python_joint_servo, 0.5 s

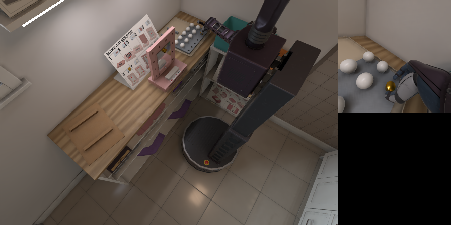R joints 22 33 3 54 3 -49 74, 520 -515 840, 33 9 -94, 23 -97 -1, 21, tips 13 16 104, 12 63 105, 5 36 63, -8 33 55, -18 33 50. Torso joints 780. Base. Camera -22 556 1817, 29 -32 -90, -79 -61 -4
arm.servo_j([0.386, 0.577, 0.056, 0.949, 0.044, -0.860, 1.287])
arm.gripper.move(0.021)
arm.move_thumb(0.013, 0.016, 0.104)
arm.move_index(0.012, 0.063, 0.105)
arm.move_middle(0.005, 0.036, 0.063)
arm.move_ring(-0.008, 0.033, 0.055)
arm.move_little(-0.018, 0.033, 0.050)
torso.move(0.780)
base.move(0.000, 0.000, 0.000)

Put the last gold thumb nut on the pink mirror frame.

arm.servo_j([0.402, 0.563, 0.047, 0.888, 0.013, -0.812, 1.300])
arm.gripper.move(0.000)
arm.move_thumb(0.015, 0.047, 0.095)
arm.move_index(0.017, 0.033, 0.095)
arm.move_middle(0.005, 0.036, 0.060)
arm.move_ring(-0.008, 0.034, 0.053)
arm.move_little(-0.018, 0.033, 0.049)
